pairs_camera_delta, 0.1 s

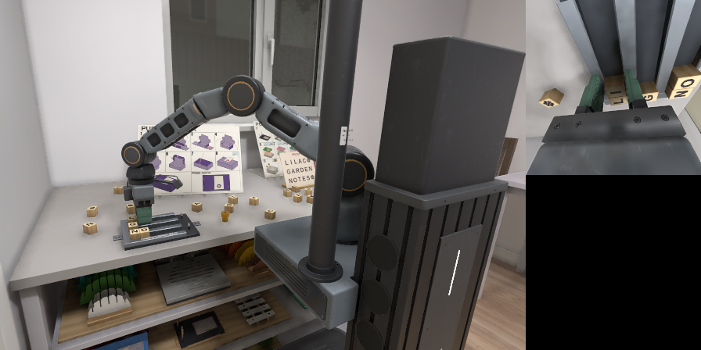R -351 121 849, -4 97 24, 47 23 -85, 35. Base. Camera 1119, 3 -97 -26

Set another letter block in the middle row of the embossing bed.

position x=+0 y=-3 z=-1 | base forward=+0 left=+0 turn_left=+0.0
